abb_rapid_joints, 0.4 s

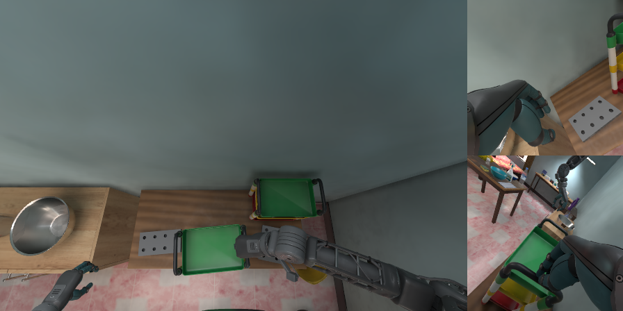R joints 0 49 -62 133 38 -53 -32, 160 -42 408, 2 2 -100, -10 100 2, 0, tips 15 42 124, 24 50 125, 6 48 123, -10 40 61. L joints -23 99 -83 113 -79 -54 162, 59 498 367, 0 0 -100, -100 0 0, 30, tips 15 -24 124, 24 -70 125, 6 -69 125, -10 -41 66. Torso joints 727. Base. Head 0 69. Camera 216 0 1145, 36 0 -93, 0 -100 0
T_ROB_R: MoveAbsJ [-0.5,48.9,-62.5,132.7,38.4,-53.0,-32.2], vmax, fine, tool0;
T_ROB_R: g_MoveTo 0.0;
T_ROB_R: Set_thumb [14.8,42.3,123.5];
T_ROB_R: Set_index [23.7,49.8,125.3];
T_ROB_R: Set_middle [5.7,47.8,122.7];
T_ROB_R: Set_ring [-10.2,40.0,60.9];
T_ROB_L: MoveAbsJ [-22.7,98.8,-83.0,113.4,-78.5,-54.2,162.1], vmax, fine, tool0;
T_ROB_L: g_MoveTo 30.2;
T_ROB_L: Set_thumb [14.7,-24.3,124.2];
T_ROB_L: Set_index [23.6,-69.7,125.4];
T_ROB_L: Set_middle [6.2,-69.2,125.4];
T_ROB_L: Set_ring [-10.0,-40.6,66.1];
Set_torso [726.9];
Set_base [0.0,0.0,0.0];
Set_head [0.0,68.8];

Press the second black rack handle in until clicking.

T_ROB_R: MoveAbsJ [-0.4,48.7,-62.7,131.6,38.3,-53.4,-32.4], vmax, fine, tool0;
T_ROB_R: g_MoveTo 0.1;
T_ROB_R: Set_thumb [15.7,48.5,121.7];
T_ROB_R: Set_index [22.2,45.7,124.0];
T_ROB_R: Set_middle [5.7,46.7,123.6];
T_ROB_R: Set_ring [-10.3,41.0,60.9];
T_ROB_L: MoveAbsJ [-22.8,99.2,-83.2,113.7,-78.5,-54.3,162.1], vmax, fine, tool0;
T_ROB_L: g_MoveTo 30.4;
T_ROB_L: Set_thumb [14.5,-24.5,124.3];
T_ROB_L: Set_index [23.6,-69.6,125.4];
T_ROB_L: Set_middle [6.2,-69.2,125.5];
T_ROB_L: Set_ring [-9.9,-40.6,65.7];
Set_torso [724.9];
Set_base [0.0,0.2,0.0];
Set_head [-0.1,68.8];
